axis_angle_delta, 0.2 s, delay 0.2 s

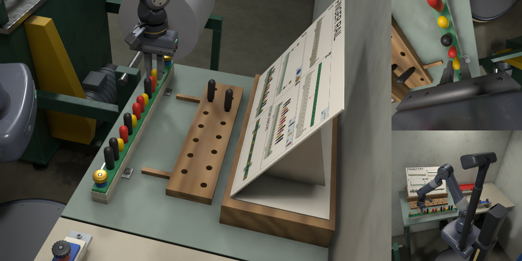R 467 144 78, 0 -1 -100, -92 40 -1, 17. Base. Camera 389 -804 745, 15 72 -67, 99 -16 4

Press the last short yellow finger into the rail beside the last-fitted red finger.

position: 0.0 -0.1 -2.5; rotation: 0.85 -0.53 -0.03 0.5; gripper: 0.8
base: 0.0 0.0 0.0
